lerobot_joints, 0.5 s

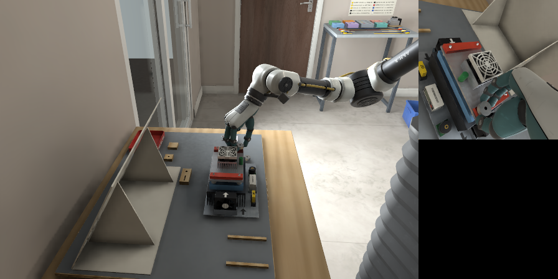R joints 6 40 103 47 -70 -9, 467 -384 953, -1 1 -100, 95 31 -1, 20, tips 16 28 125, 24 64 125, 6 64 125, -10 41 57, -22 41 52. Torso joints 454. Base. Camera 703 396 1466, -15 -84 -52, -98 19 -2
{"j1.pos": 5.6, "j2.pos": 39.8, "j3.pos": 103.4, "j4.pos": 47.5, "j5.pos": -69.6, "j6.pos": -9.2, "grip.pos": 21, "thumb_x.pos": 16.1, "thumb_y.pos": 28.5, "thumb_z.pos": 124.6, "index_x.pos": 23.8, "index_y.pos": 63.7, "index_z.pos": 125.3, "middle_x.pos": 6.2, "middle_y.pos": 64.1, "middle_z.pos": 124.8, "ring_x.pos": -9.9, "ring_y.pos": 41.2, "ring_z.pos": 57.0, "little_x.pos": -22.2, "little_y.pos": 40.9, "little_z.pos": 51.6, "t1.pos": 453.9, "forward.pos": 0.0, "left.pos": 0.0, "turn_left.pos": 0.0}

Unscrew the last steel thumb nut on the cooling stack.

{"j1.pos": 9.5, "j2.pos": 17.3, "j3.pos": 103.0, "j4.pos": -6.5, "j5.pos": -84.4, "j6.pos": 40.8, "grip.pos": 23, "thumb_x.pos": 15.8, "thumb_y.pos": 27.7, "thumb_z.pos": 124.4, "index_x.pos": 23.7, "index_y.pos": 64.8, "index_z.pos": 125.2, "middle_x.pos": 6.2, "middle_y.pos": 65.4, "middle_z.pos": 124.8, "ring_x.pos": -9.9, "ring_y.pos": 40.2, "ring_z.pos": 61.1, "little_x.pos": -21.0, "little_y.pos": 38.9, "little_z.pos": 56.8, "t1.pos": 453.9, "forward.pos": 0.1, "left.pos": 0.0, "turn_left.pos": 0.0}
